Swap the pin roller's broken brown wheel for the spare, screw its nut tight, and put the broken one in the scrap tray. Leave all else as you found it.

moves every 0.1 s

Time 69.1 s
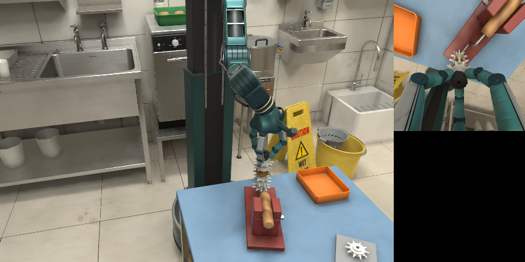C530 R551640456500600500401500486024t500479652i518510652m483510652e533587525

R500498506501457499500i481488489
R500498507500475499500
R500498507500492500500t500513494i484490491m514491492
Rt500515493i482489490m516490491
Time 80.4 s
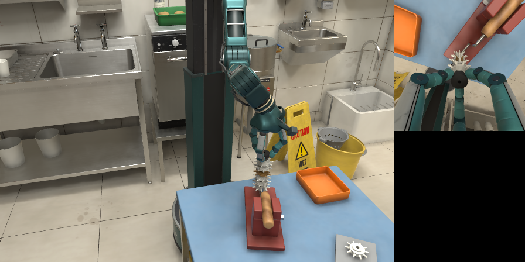C530 R551639457499600499400499495025t500479652i518510652m482510651e534588525

R499497505501457499500m517491491
R499495506501476500500
R500495506
R500496505t500512495i485492492m514494493
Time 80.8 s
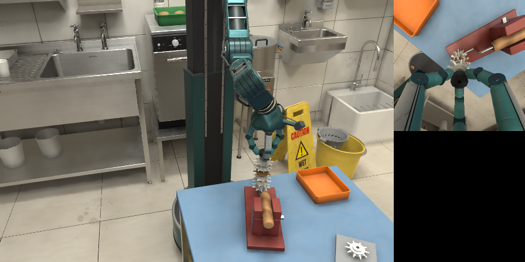C530 R551638457500600501410500456025t500479652i518510652m482510651e534579518

Rt500510496i487494494m512495495
Ri487494494m512495495
R499499505i487494494m512495495
R499499505500501500500i487494494m512495495
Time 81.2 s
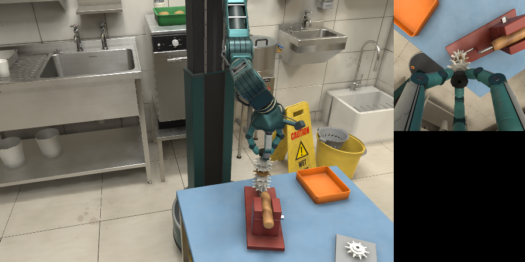C530 R551638457499600501410500456025t500478652i518510652m482510652e534579518

R499497505500504500500i487494494m512495495
R499495505499508499500i487494494m512495495
R499493505499512499500i487494493m513495494
R500492504500515500500i487494493m513495494
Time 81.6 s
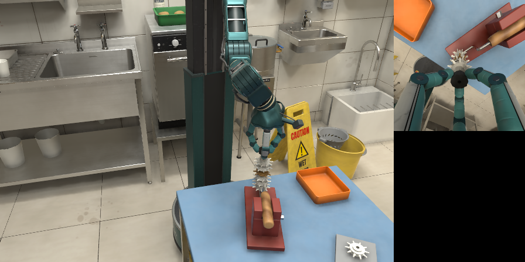C530 R551636457500600500405500469025t500478652i518510652m482510652e534582520

R500492503500516500500i487494494m513495495
R500492503499516499500i487494494m513495495
R499492502496516499500i487494494m513496494
R499492502493514498500i486494494m513496494
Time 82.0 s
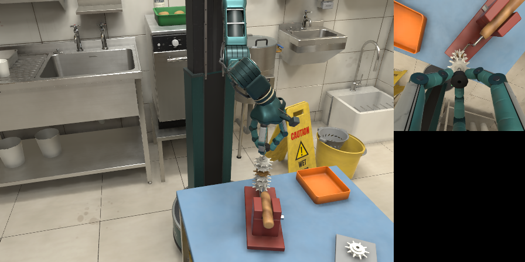C530 R551632456500600497400500492025t500478652i518510652m482510652e533587524

R499492503490511497500i486494494m513496494
R499491504487509496500i486495494m513496495
R499491504486509496500i486495494m513496495
R499491503485509496500t500511495i486494493m513496494
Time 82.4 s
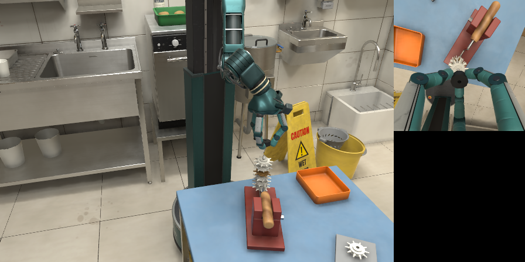C530 R551628457504597477400505507025t500478652i518510652m482510652e533597534

R499491503485508496500i486495493m513496494
R499492503486508496500i486495493m513496494
R499493503487508496500i486495494m513497494
R499493502489507497500i486495494m513497494
